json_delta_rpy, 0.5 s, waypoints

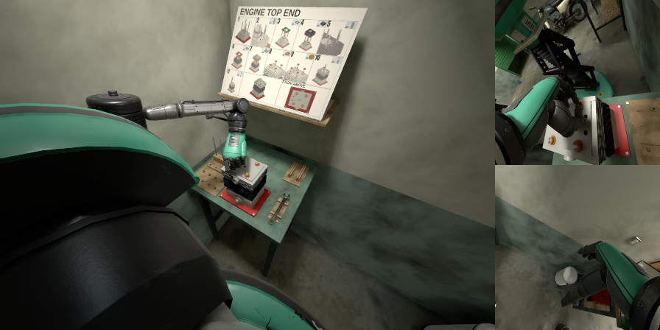R 378 -441 493, 0 0 -100, 100 0 0, 96, tips 15 -12 123, 21 106 124, 4 106 125, -13 107 122, -28 104 102. L 338 394 186, 1 -1 -100, 83 56 0, 2, tips 18 -34 106, 19 -58 108, 6 -45 63, -10 -42 57, -22 -41 51. Base. Head 43 45. Camera 64 55 640, 51 48 -71, 68 -73 -1

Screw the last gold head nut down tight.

{"right": {"position": {"x": -0.4, "y": 0.6, "z": 0.2}}, "left": {"position": {"x": 0.8, "y": 0.6, "z": -0.3}, "rotation": {"roll": 0.0, "pitch": 0.0, "yaw": -5.0}, "grip": 0.03, "thumb": {"thumb_x": -0.1, "thumb_y": 1.0, "thumb_z": 0.0}, "index": {"index_x": -0.2, "index_y": -1.1, "index_z": 0.0}, "middle": {"middle_x": 0.0, "middle_y": 0.2, "middle_z": -0.1}, "ring": {"ring_x": 0.1, "ring_y": -0.7, "ring_z": -0.7}, "little": {"little_x": 0.6, "little_y": 0.2, "little_z": 0.0}}}
